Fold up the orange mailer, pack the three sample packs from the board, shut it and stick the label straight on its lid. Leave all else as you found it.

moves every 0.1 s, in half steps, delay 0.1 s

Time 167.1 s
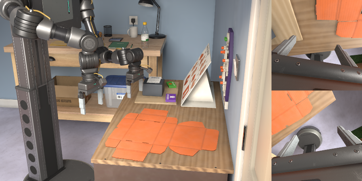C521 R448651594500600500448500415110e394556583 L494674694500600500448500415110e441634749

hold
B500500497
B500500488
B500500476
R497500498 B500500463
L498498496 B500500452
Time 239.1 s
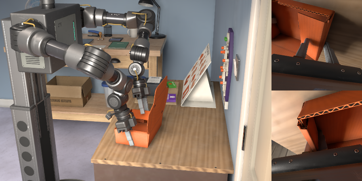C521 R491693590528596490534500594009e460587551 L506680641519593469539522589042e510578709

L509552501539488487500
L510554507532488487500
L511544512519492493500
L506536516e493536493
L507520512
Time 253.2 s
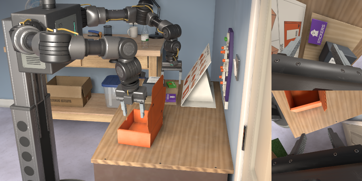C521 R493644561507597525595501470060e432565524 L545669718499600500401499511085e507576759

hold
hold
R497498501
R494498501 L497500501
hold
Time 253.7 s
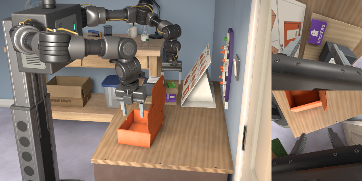C521 R493644561507597525595501470060e431565523 L545669718500600500401500511085e507576759

hold
hold
L501532506
L502564508
L500588507e504550483
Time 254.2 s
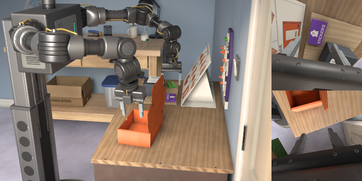C521 R492644561507597525595501470060e431565523 L545675719499600500401499511085e507580758

L502590501e501548479
L500580500
L498560499
L500530500
L500510500
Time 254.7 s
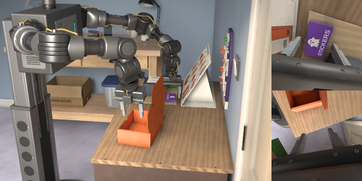C521 R492644561507597525595501470060e431565523 L545692719499600500401499511085e507590754

hold
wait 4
L500498500
hold
hold
hold
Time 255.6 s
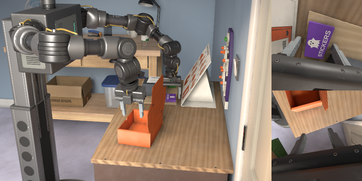C521 R492644561507597525595501470060e431565523 L545692719500600500401500511085e507589754

L500500500500500500496
hold
hold
L498500499500500500496
hold
L500500500500500500496
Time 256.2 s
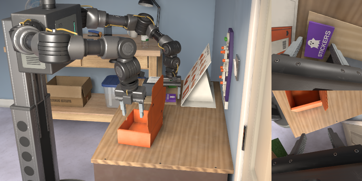C521 R492644561507597525595501470060e431565523 L545692719500600500401500511077e507589754

hold
L499500502500500500496
hold
L500500500500500500496
hold
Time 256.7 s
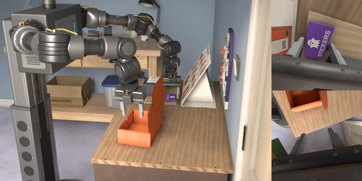C521 R492644561507597525595501470060e431565523 L545692719500600500401500511065e507590754

L500500500500500500496
hold
L500500500500500500496
hold
L500500500500500500496
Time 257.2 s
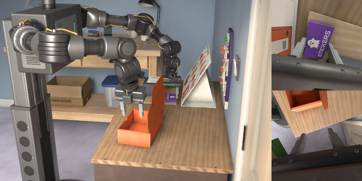C521 R492644561507597525595501470060e431565523 L545692719500600500401500511057e507590754

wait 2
L500482500500500500506
L500452500
L496418495
L490394486500502500500
L476402463500504500500
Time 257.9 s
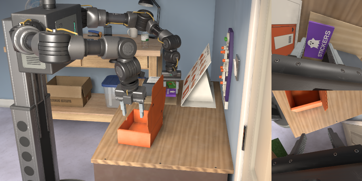C521 R493644561507597525595501470060e431565523 L544678718500600500401500512057e507581758

L455430430500508500500e509458482
L438466405502510501500e515480455
Re498500499 L432486392500512500500e516478434
L431498389499510502500e517484425
L429500389499510502500e516494420
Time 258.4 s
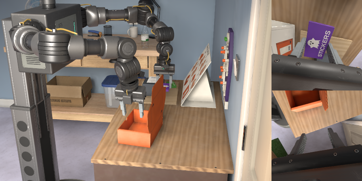C521 R492644561507597525595501470060e431565523 L531668696501600500402501520057e510574747

L428500391499510502500e512502415
R499498502 L429500392500512500500
L431500389500512500500
L436502389500510500500
L441504385499506502500
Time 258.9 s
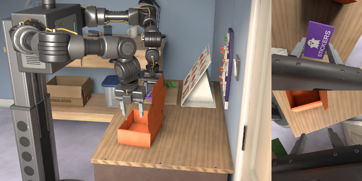C521 R492644562507597525595501470060e431565523 L514669668500600500404500528057e512576724

L449508381499504502500e484494378
L455512382e473488376
L460510378
L460512378
L463512381
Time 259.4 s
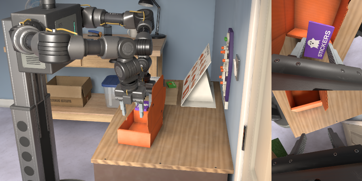C521 R492644561507597525595501470060e431565523 L502671638499600500405499530057e505577693

L468510396
L473508413
L480504442
L490502475
L499500494
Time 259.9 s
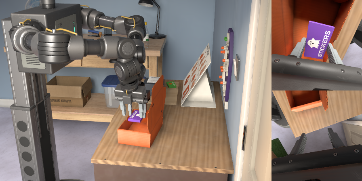C521 R492644561507597525595501470060e431565523 L496673619500600500405500530057e495580675

hold
hold
L504526500
L508552498
L513572499
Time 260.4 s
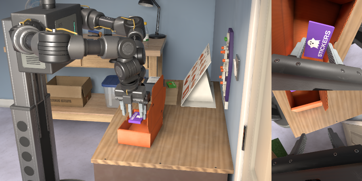C521 R492644561507597525595501470060e431565523 L497678619499600500405499530057e494584674

L516574498
L512564500
L506546499e486526489
L502528501
L500514500
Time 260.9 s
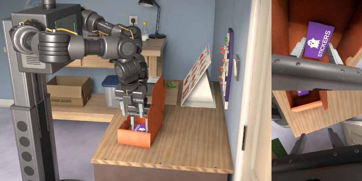C521 R492644561507597525595501470060e431565523 L500692619500600500405500530057e490593671

hold
L500502500
L500500500
hold
hold
L500500500500500500516
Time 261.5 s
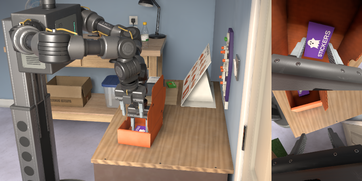C521 R492644561507597525595501470060e431565523 L499693619500600500405500530057e490593671

hold
L500498500
hold
hold
hold
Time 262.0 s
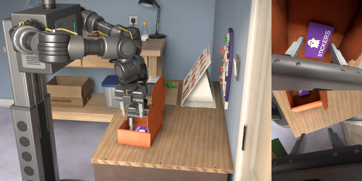C521 R492644561507597525595501470060e431565523 L500693619500600500405500530073e490593671

L499482502
L499452502
L501418506
L504396512
L509400537
L518426576e554442578
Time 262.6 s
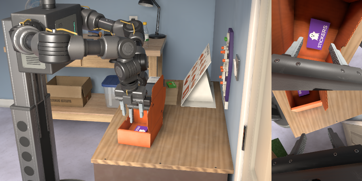C521 R492644561507597525595501470060e431565523 L500676620500600500405500530073e497580677

L526458607e560460603
L529482624e556474615
L530496627
L529502628
L531502625500498500500
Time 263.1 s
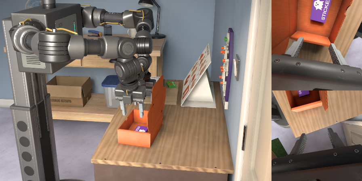C521 R492644562507597525595501470060e431565523 L506668647500600500405500530073e509574706

L534500624500496500500
L539500623502492501500e513490616
L542500623502490501500e505488613
L543500621502488501500e498492610
L545498618500488500500e491490609
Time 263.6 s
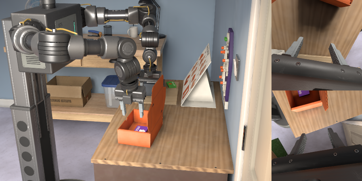C521 R492644562507597525595501470060e431565523 L515668678500600500403500525073e512572735

L546500620500486500500
L546500620501486498500
L546502620501486498500
L547500619500488500500
L546498620500488500500
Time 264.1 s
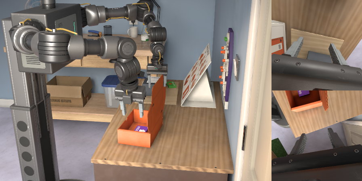C521 R492644562507597525595501470060e431565523 L527668708501600500401501513073e506571761

L546498620500486500500e469492570
L545498618500486500500
L547500619500486500500
L544500619503486499500
L546500620503486499500
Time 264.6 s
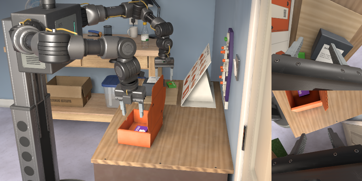C521 R492644561507597525595501470060e431565523 L538668739500600499400500502073e498571777

L545500618501488498500
L545500618500488500500e488500523
L540500604500488500500e495502508
L534498584501490498500e498504503
L522498555501494498500e500502500
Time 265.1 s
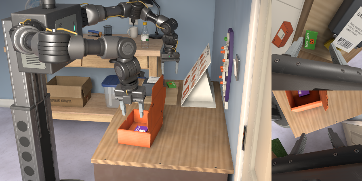C521 R492644562507597525595501470060e431565523 L549668767500600499400500491073e496572782

L510498525
hold
hold
L500500500
L502506501
